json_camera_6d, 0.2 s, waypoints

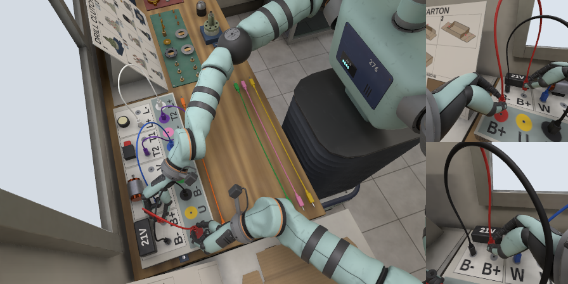R -132 186 654, 10 94 31, -99 12 -2, 2, tips 13 29 104, 13 50 105, 6 37 54. L -39 211 638, -57 -3 82, 55 -75 36, 1, tips 13 -29 104, 13 -50 105, 5 -37 55. Base. Camera 746, -3 -45 -89
{"right": {"position": [-0.132, 0.186, 0.654], "rotation": [0.054, 0.310, -0.949, -0.993, 0.115, -0.018], "gripper": 0.002, "thumb": [0.013, 0.029, 0.104], "index": [0.013, 0.050, 0.105], "middle": [0.006, 0.037, 0.054]}, "left": {"position": [-0.039, 0.211, 0.638], "rotation": [-0.611, -0.657, -0.442, 0.553, -0.754, 0.356], "gripper": 0.001, "thumb": [0.013, -0.029, 0.104], "index": [0.013, -0.050, 0.105], "middle": [0.005, -0.037, 0.055]}, "base": [0.000, 0.000, 0.000]}

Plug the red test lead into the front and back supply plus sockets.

{"right": {"position": [-0.133, 0.186, 0.654], "rotation": [0.053, 0.310, -0.949, -0.993, 0.115, -0.018], "gripper": 0.000, "thumb": [0.013, 0.034, 0.103], "index": [0.014, 0.044, 0.103], "middle": [0.006, 0.037, 0.054]}, "left": {"position": [-0.039, 0.211, 0.637], "rotation": [-0.611, -0.657, -0.442, 0.553, -0.754, 0.356], "gripper": 0.000, "thumb": [0.013, -0.035, 0.103], "index": [0.014, -0.045, 0.104], "middle": [0.005, -0.037, 0.055]}, "base": [0.000, 0.001, 0.000]}
